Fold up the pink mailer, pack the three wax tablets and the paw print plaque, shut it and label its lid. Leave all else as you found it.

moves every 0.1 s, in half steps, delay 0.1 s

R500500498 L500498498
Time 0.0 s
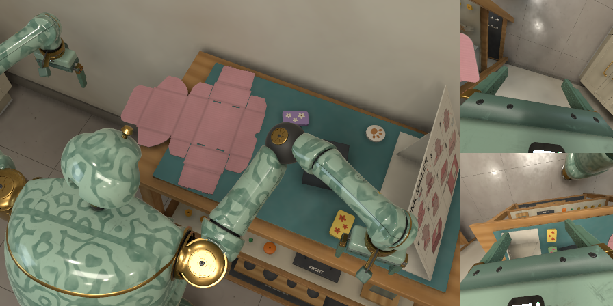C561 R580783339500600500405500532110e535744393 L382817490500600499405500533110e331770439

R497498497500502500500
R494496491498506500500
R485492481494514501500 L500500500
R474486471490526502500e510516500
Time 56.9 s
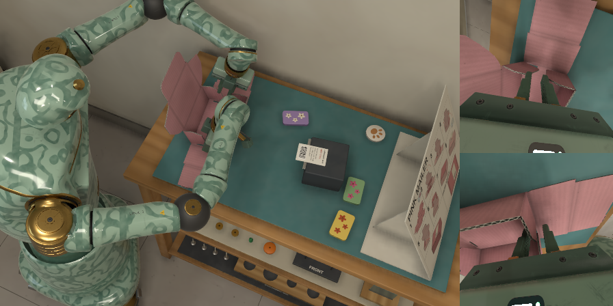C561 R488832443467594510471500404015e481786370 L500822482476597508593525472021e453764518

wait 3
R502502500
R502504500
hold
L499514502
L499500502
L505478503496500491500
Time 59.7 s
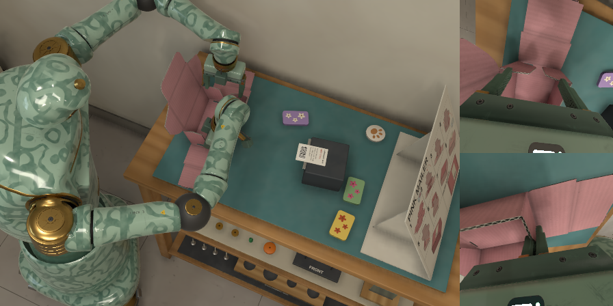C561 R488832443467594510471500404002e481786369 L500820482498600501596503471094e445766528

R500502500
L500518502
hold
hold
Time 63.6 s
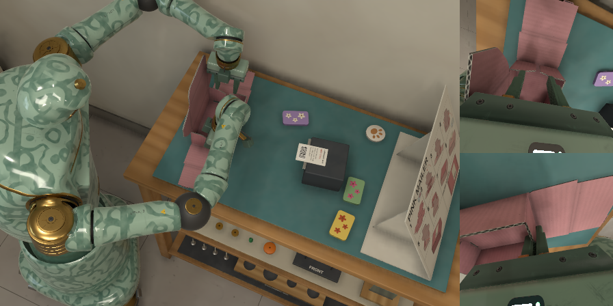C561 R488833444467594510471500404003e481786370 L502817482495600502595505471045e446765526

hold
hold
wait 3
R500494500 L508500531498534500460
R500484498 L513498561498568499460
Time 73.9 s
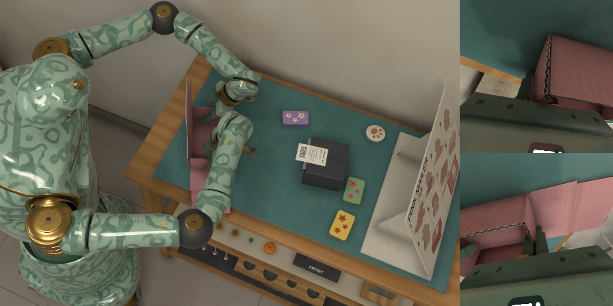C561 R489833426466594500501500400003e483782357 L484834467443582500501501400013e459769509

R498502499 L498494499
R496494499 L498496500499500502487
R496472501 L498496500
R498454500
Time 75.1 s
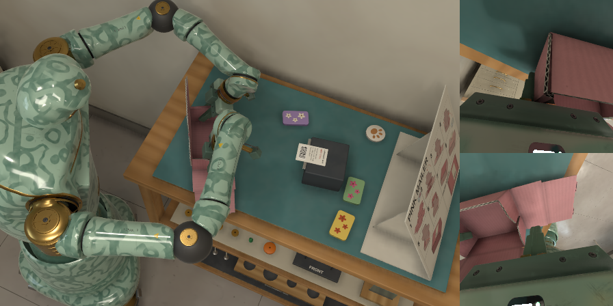C561 R493815411476597499509501400000e482769343 L482830464442581495510500400009e458768510

R580508408502456483500 L471496441498454500500
R591512418504454484500 L472498437498454500500
R596516431504454484500 L474500436498456500500
R598522438506458484500 L476500438498458500500
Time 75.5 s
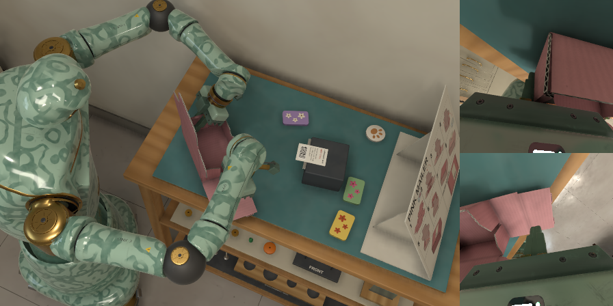C561 R509816392488599496539501408000e479764331 L476829452446581478539501408009e455775516

R593532452509464485500 L480500445498462500500
R578544466509470487500 L484498452498468500500
R547556482504482491500 L491498471498482500500
R517564494 L496498491498494499500
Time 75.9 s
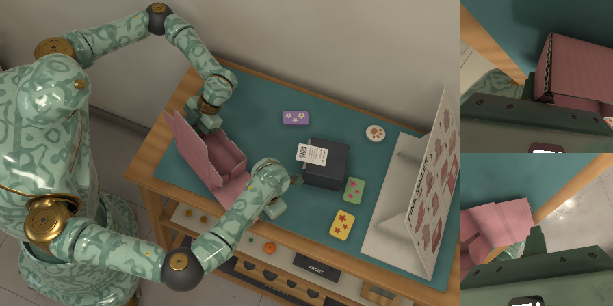C561 R527822382498600500562501422000e479767329 L472829441454581464562501422009e453781518

R499562502
R495552505
R497532503
R499512502502500500500
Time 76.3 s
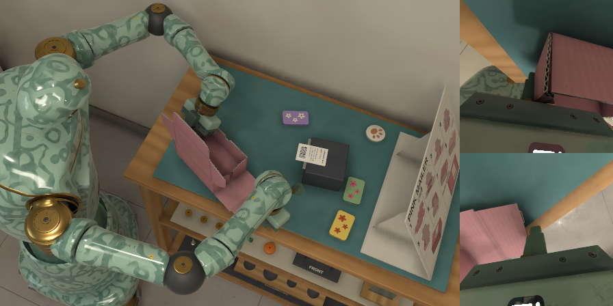C561 R529834381500600500564500423000e479774329 L472829440455581462564500423009e452782519

hold
R498498500
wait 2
L500500498
L500502500
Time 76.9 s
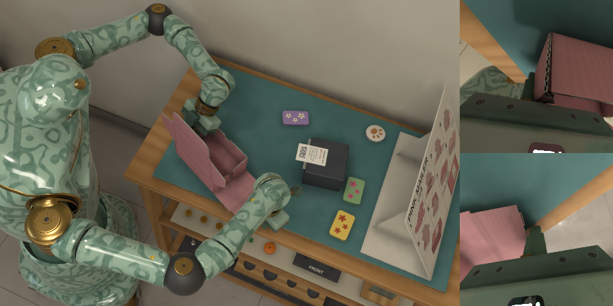C561 R529836381500600500564500423000e479775329 L472829440455581462564500423009e452782519

L498502500
L498500500
hold
hold
R495498503
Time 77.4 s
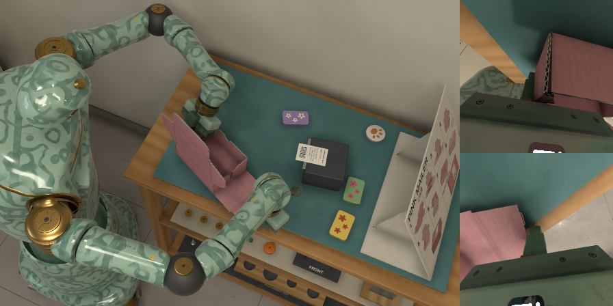C561 R529836381500600500564500423000e479775329 L472829440455581462564500423009e452782519

R492498508
R492498510
R492500508
R493500506
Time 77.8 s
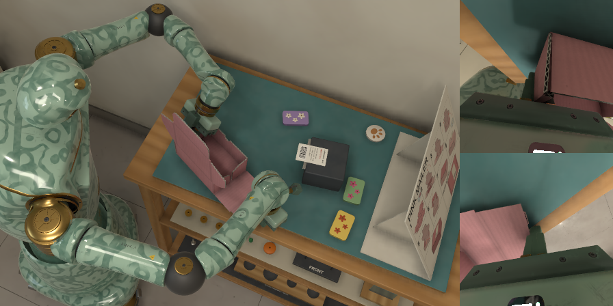C561 R528836383500600500564500423000e479775329 L472829440455581462564500423009e453782519

hold
R495492503
R495484503
R493478506
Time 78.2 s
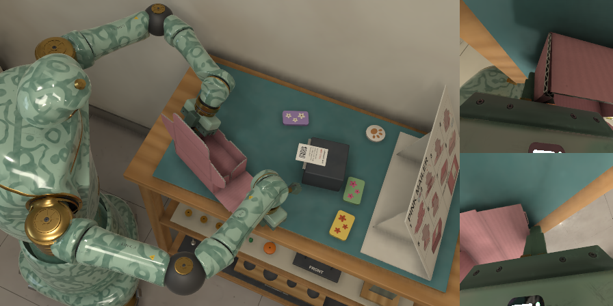C561 R528835383500600500564500423000e479774329 L472829440455581463564501423009e453782519

R493474506499498502500
R491472506 L501500498
R490470509499500502500 L501502498
R485466514 L501506498
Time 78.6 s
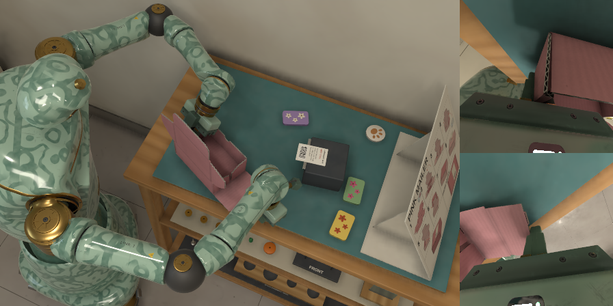C561 R527830384499600499564500424000e479772330 L471829440454581463564501423009e453782519

R480462519497500503500 L502512500
R471458526496500507500 L502518500
R463456534492500510500 L502520500
R453450543491498513500 L501512498
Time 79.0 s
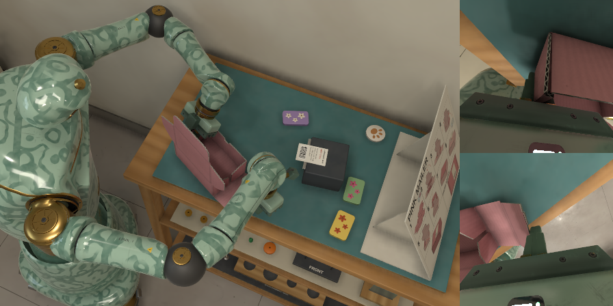C561 R523822388496600497564500423000e480767332 L471833440454581463564501423009e453783519

R448448548489500515524
R452456545494502524500 L502502500
R458470539500504535540
R463486532506506540532
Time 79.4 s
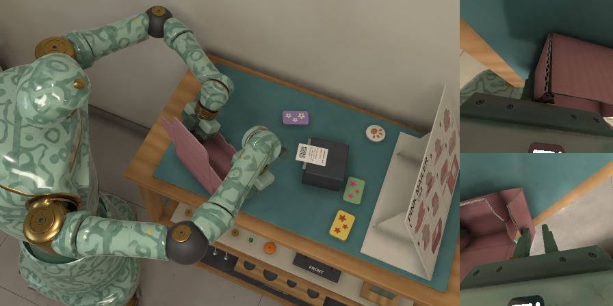C561 R513813397482598491563505423038e481760341 L471833440455581463564500423009e452784519

R466502529508508539537
R469518524507510537500
R474528521507512535519
R476536520506512533500
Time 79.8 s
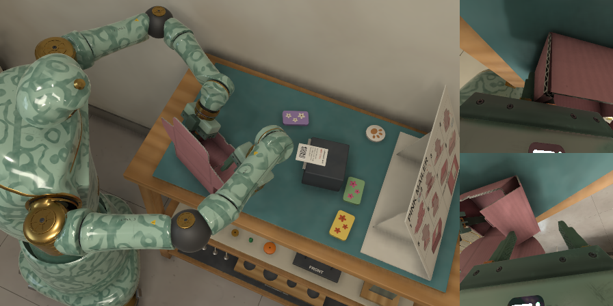C561 R506814403455589498554526420100e482762349 L472833440455581463564500423009e452784518

R476536520503510530484
R475526523499506519500
R471514526494502510462
R471506526493500506500
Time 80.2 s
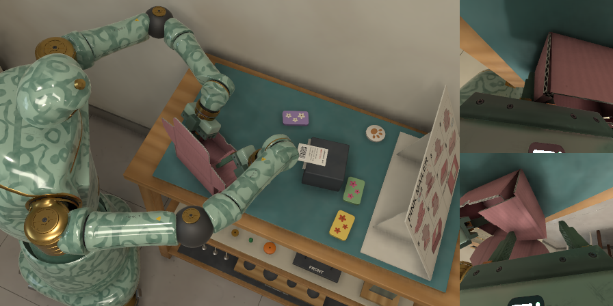C561 R501820408440580503544536418074e483770354 L472833440455581463564500423009e453784518

R477504522491496504487
R485506516481490497500
R492512510470482487494
R495518505467476484500
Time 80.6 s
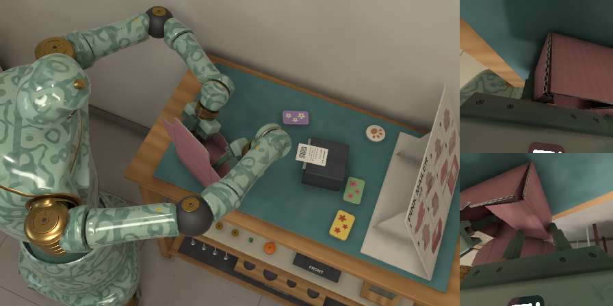C561 R497822411440579491547527416047e483770360 L472833440455581463564500423009e452784518

R499520502467476484497
R502524500473478484500
R500528500482482486500
R501530496489488490497
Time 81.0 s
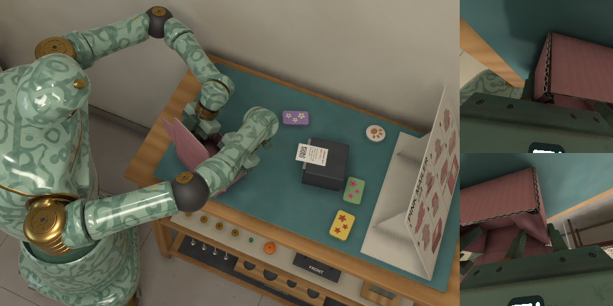C561 R497826412452581465562504422044e481766373 L472833440455581463564500423009e453784518

R502530491492492492500
R505522488495496495500
R509510485497498497500
R511502487
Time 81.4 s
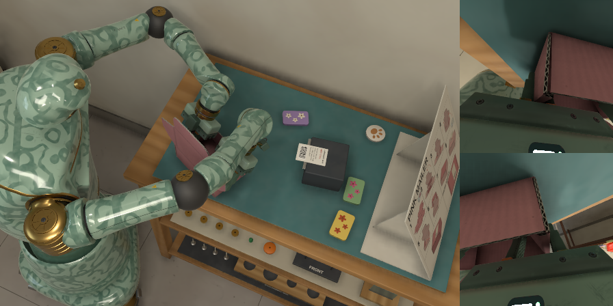C561 R498831410458581459566497425042e480768375 L472833440455581463564500423009e453784518

R509500487
R506498492
R503498495500498498460
R500498500500498498460
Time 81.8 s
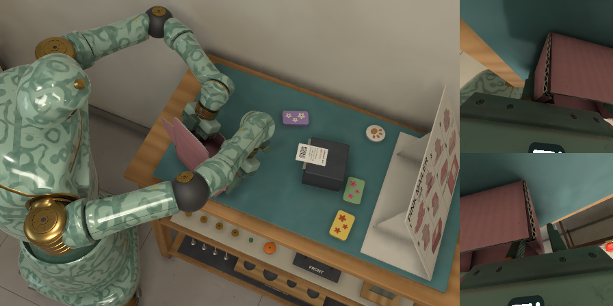C561 R499831409458581459566496425042e481768374 L472833440455581462564500423009e452784519

R505500495498500499470
hold
hold
R496500501500500500500
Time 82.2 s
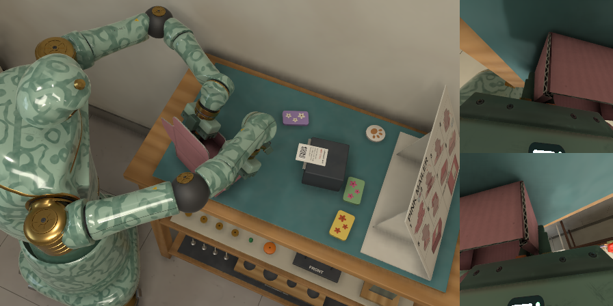C561 R500831408457581460565498424009e481768374 L472833440456581462565500424009e452784519

R496500501503502503500
R496500501503502503500
hold
hold
